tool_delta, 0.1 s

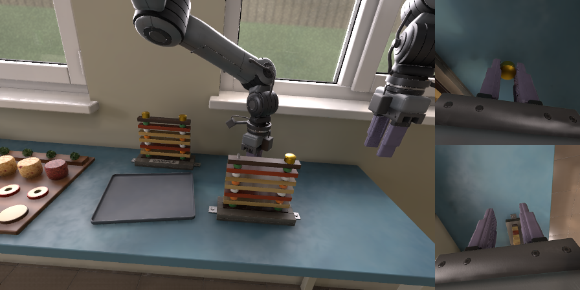R 376 206 450, 0 100 0, -3 0 -100, 38. L 135 377 610, 0 100 0, 59 0 81, 24. Base. Camera 429, 3 45 89, 100 -6 0

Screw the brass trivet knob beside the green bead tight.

R500500500 L497487479500500482476
